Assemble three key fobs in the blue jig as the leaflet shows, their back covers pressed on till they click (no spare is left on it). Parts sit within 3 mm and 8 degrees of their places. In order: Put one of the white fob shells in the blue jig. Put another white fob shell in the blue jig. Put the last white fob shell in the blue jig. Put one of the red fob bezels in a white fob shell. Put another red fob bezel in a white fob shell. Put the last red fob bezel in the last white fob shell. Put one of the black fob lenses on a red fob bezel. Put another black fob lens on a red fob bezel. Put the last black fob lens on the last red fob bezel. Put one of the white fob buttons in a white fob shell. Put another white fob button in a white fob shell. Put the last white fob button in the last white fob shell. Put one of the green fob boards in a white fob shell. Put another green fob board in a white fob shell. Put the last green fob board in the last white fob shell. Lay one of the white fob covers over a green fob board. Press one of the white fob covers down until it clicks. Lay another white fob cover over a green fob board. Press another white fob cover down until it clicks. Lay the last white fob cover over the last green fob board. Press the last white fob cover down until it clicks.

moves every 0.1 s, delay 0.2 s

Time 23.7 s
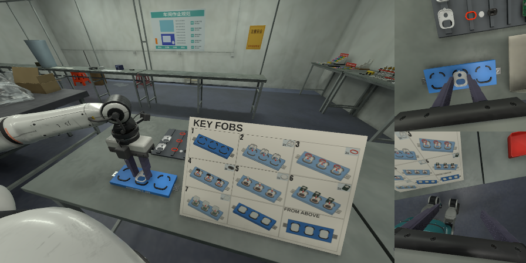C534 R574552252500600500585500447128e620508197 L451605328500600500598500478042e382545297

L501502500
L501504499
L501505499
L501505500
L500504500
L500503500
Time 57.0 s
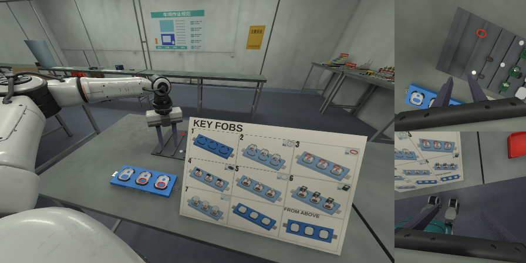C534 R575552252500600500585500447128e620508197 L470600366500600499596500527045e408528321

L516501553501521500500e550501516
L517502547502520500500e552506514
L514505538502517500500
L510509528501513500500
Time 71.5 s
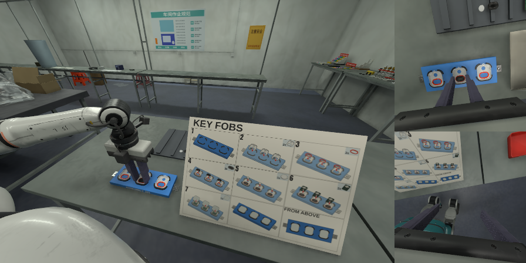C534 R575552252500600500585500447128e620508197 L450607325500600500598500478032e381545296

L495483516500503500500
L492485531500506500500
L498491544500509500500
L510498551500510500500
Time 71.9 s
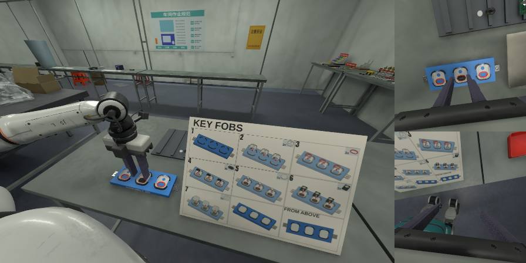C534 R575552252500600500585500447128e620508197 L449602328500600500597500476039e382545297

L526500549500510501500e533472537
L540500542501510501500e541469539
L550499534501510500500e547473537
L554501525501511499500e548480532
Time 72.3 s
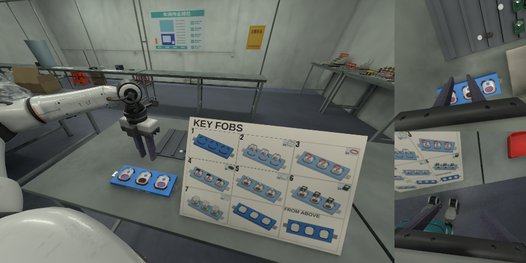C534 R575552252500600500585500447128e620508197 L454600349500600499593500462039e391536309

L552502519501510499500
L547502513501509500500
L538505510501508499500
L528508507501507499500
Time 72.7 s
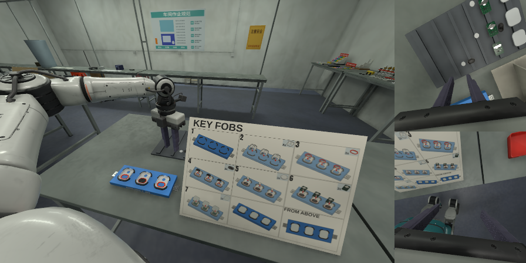C534 R575553252500600500585500447128e620508197 L476600361500600499586500448039e412527323

L515511504
L506511501
L501506500
hold
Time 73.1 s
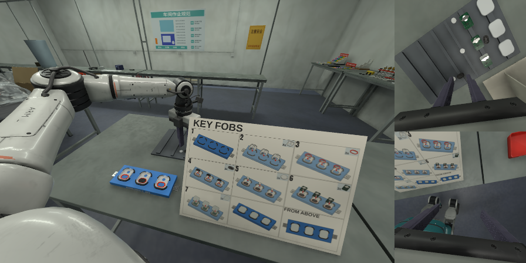C534 R574553252500600500585500447128e620508197 L488603364500600500580500440039e424526328

hold
hold
hold
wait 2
L500505500
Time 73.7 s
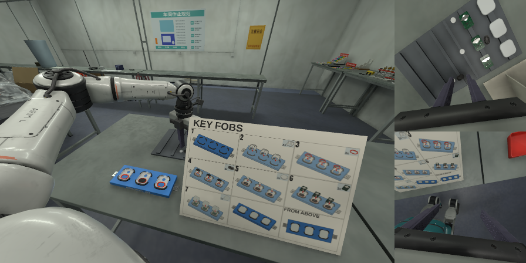C534 R575553252500600500585500447128e620508197 L489604364500600500580500440039e424527328

L500509500
L499510500
L500508500500501500486
hold
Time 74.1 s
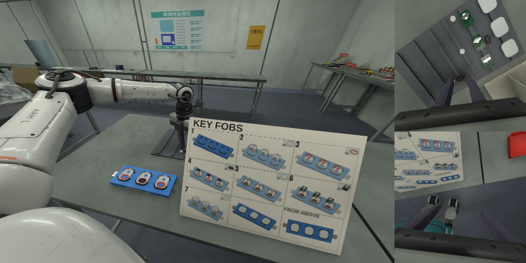C534 R575553252500600500585500447128e620508197 L489607364500600500580500440039e424528328

L500501500500500500500
hold
hold
hold
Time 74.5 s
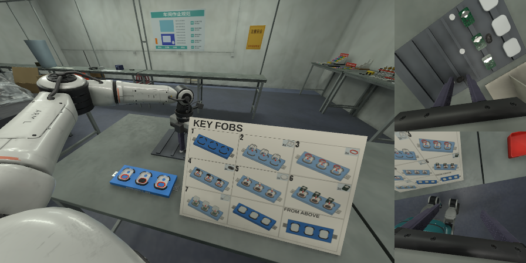C534 R575553252500600500585500447128e620508197 L489609364500600500580500440031e424529329

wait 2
L500499500
L500493500
L498485498
L487480491
L474480482
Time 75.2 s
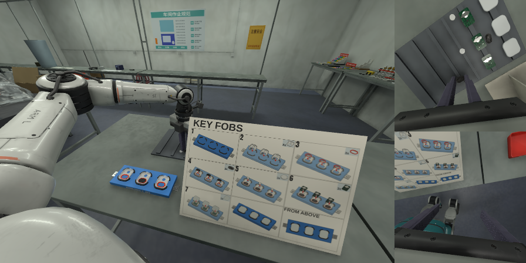C534 R575553252500600500585500447128e620508197 L489607364500600500580500440027e424528328

L463488470e458500480
L459496459e451507474
L464500450e455514473
L474501445e464514475
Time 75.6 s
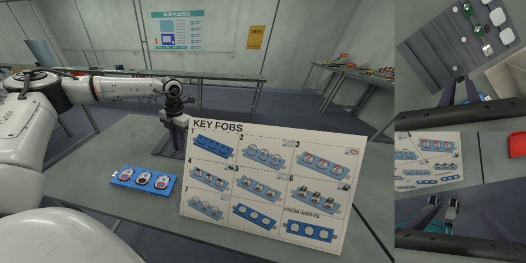C534 R575552252500600500585500447128e620508197 L478600356500600501580500440027e411527323

L488501446499499501500
L499502451
L504508462
L505514473
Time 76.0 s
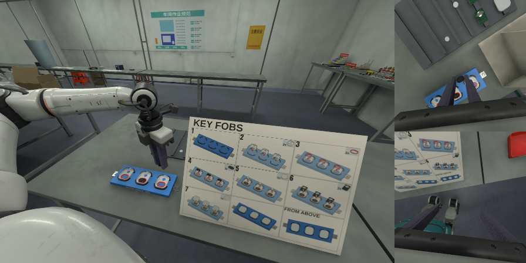C534 R575552252500600500585500447128e620508197 L467599333500600501580500440027e395532312

L504515486
L501512496
L500507499
hold
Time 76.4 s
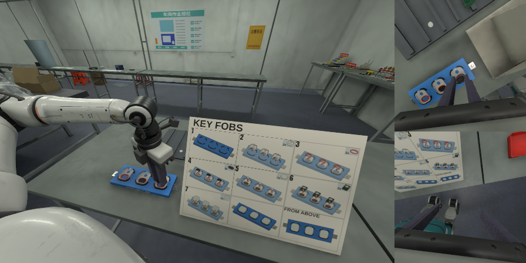C534 R575552252500600500585500447128e620508197 L469604321500600501580501441027e394534312

hold
hold
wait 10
L500502501
L500503501
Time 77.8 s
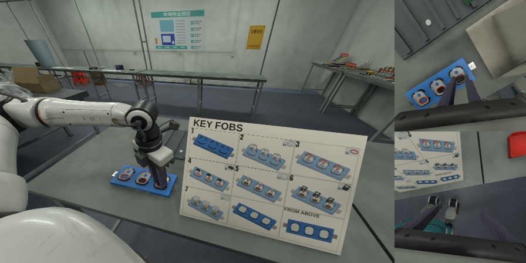C534 R575552252500600500585500447128e620508197 L469606321500600500580500441027e394534312

hold
L500501500500500500506
hold
hold
hold
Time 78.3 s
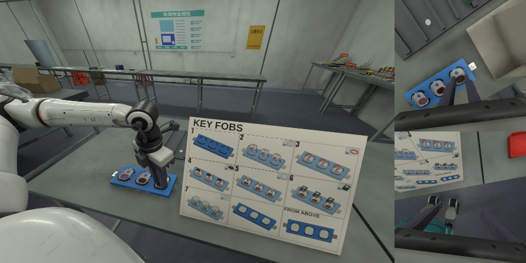C534 R575552252500600500585500447128e620508197 L469607321500600500580500440027e395534312

hold
hold
L500499500
L500493500
L500486503500501500507
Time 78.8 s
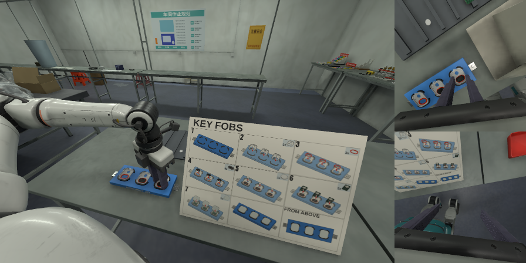C534 R575552252500600500585500447128e620508197 L469607321500600500580500440033e395534312

L498484517500506500500
L495485532500511500500
L493491546500515500500
L494497555500519500500
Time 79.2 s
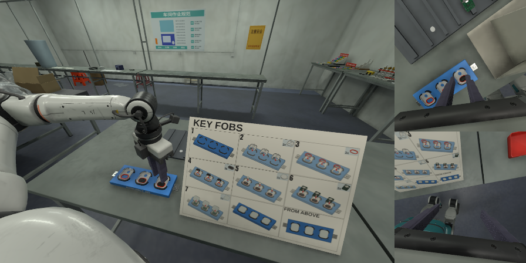C534 R575552252500600500585500447128e620508197 L468601327500600500576500436036e394533312

L502500558500521500500e518490514
L513501556501522500500e529485520
L528500550501523500500
L540500543501524500500
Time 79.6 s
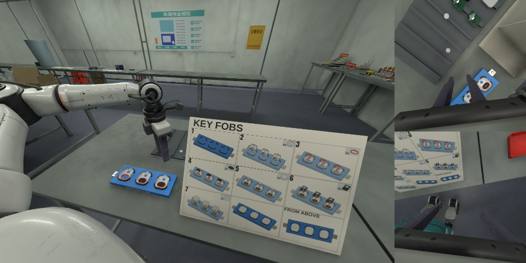C534 R575552252500600500585500447128e620508197 L468600350500600499555499416040e399531315

L547501538501525500500
L550501532501524500500
L554500518502523500500
L556500503502522499500e548496509
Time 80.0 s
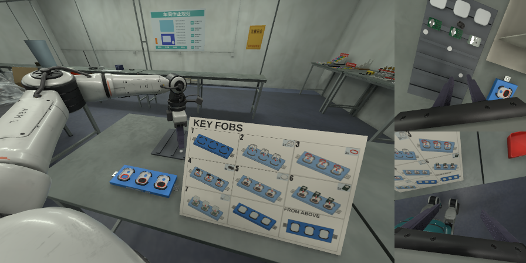C534 R575552252500600500585500447128e620508197 L485600369500600498521499402040e420526327

L551500489501521499500
L542501481501519500500
L533501481501515500500
L525502484500511499500
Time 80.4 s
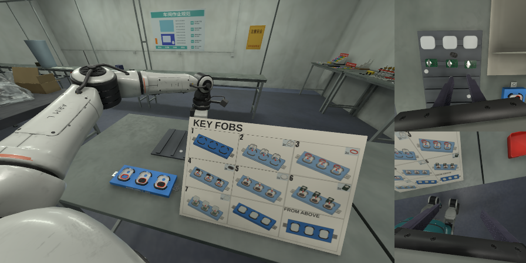C534 R574552252500600500585500447128e620508197 L508600369500600500487499401040e441525332

L516503489
L509505493
L504503497500500500500
hold
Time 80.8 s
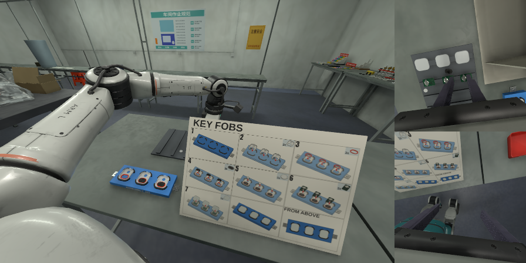C534 R575552252500600500585500447128e620508197 L517601362500600500474500403040e449526332

hold
B501500500
B510500500
B523500500
B533500500
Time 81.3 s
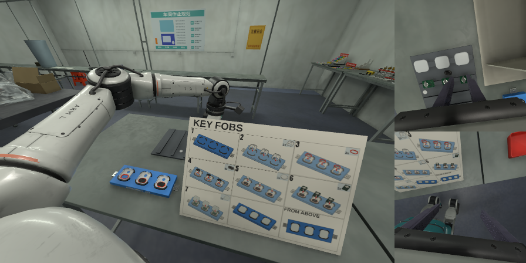C534 R575552252500600500585500447128e620508197 L518601362500600500474500403040e450526332

B533500500
B521500500
hold
hold
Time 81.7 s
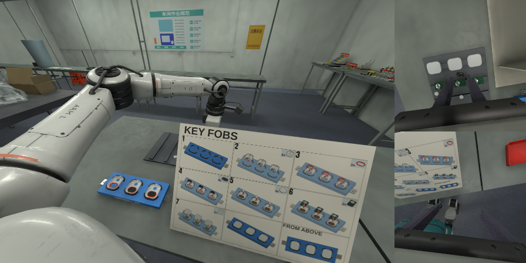C534 R574552252500600500585500447128e620508196 L518601362500600500474500403040e449526331

L500499499
hold
hold
hold
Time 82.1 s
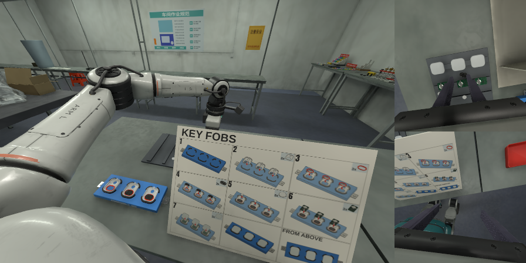C534 R575552252500600500585500447128e620508197 L518601362500600500474500403040e450526332

L499504495
L498509491
L497511494
L499511498
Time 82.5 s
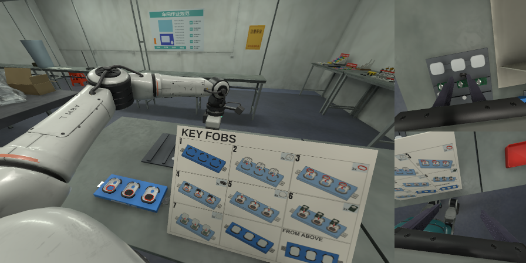C534 R575552252500600500585500447128e620508197 L518602361500600500474500403040e449526332

L500507499
hold
hold
hold
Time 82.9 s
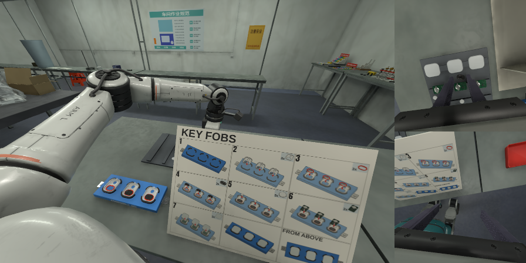C534 R575552252500600500585500447128e620508197 L517606359500600500474500403040e448528332

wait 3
L500505500500501500500
L500509499
L500510499500501500500
L500508500500501500486
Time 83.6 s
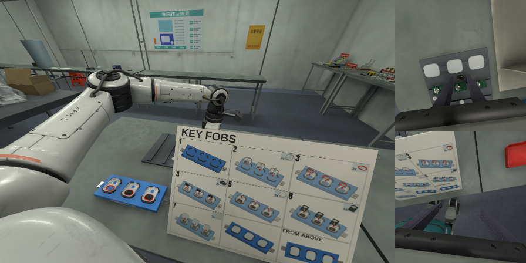C534 R575552252500600500585500447128e620508197 L517607359500600500474500404040e448528332

hold
L500502500
hold
hold
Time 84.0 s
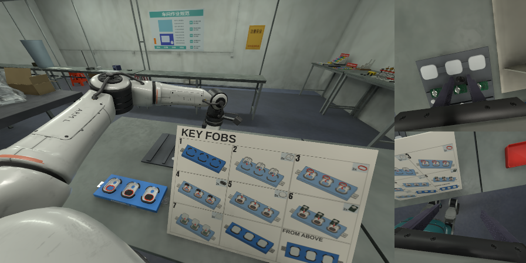C534 R575552252500600500585500447128e620508197 L517610359500600500473500404036e448529333

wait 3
L500499500
L500492500
L498484500500499500500
L487478499500494500500
L473476497500487500500
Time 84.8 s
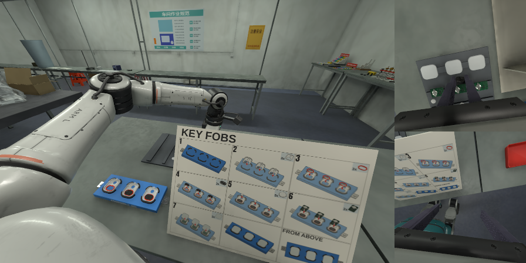C534 R575552252500600500585500447128e620508197 L517609359500600500473500404027e448529332

L456483495500480500500
L444494494500475500500
L440499493500472500500e442500485
L439500492499470500500e445503481
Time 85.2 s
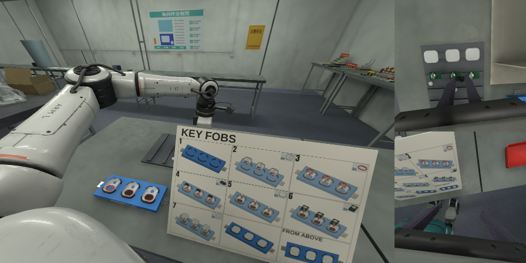C534 R574552252500600500585500447128e620508197 L505600358500600500491500400027e436525331

L440500489499468501500
L441500486499467501500
L443500478499467501500
L446501470500467501500
